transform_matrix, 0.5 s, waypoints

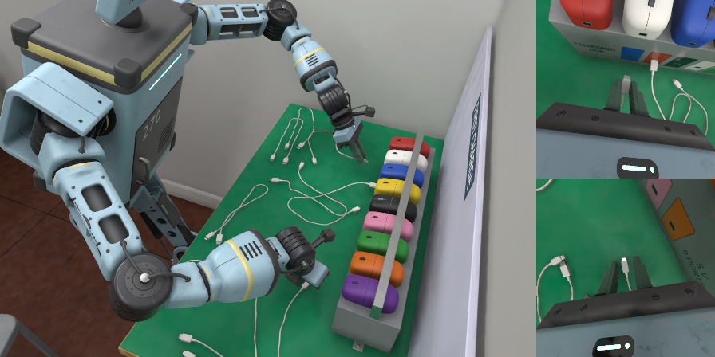R 527 -174 36, 18 36 -91, 90 -43 1, 26. L 607 269 85, 55 -11 -83, -22 -98 -2, 14. Base. Camera 555 -798 917, -16 72 -67, 97 24 3
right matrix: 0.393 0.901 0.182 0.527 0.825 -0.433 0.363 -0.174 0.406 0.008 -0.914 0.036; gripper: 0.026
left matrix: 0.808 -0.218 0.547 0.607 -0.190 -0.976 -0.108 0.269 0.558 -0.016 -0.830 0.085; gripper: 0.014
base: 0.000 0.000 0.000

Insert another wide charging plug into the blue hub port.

right matrix: 0.393 0.901 0.182 0.527 0.825 -0.433 0.363 -0.174 0.406 0.007 -0.914 0.036
left matrix: 0.818 -0.141 0.558 0.638 -0.125 -0.990 -0.067 0.256 0.562 -0.015 -0.827 0.052; gripper: 0.000
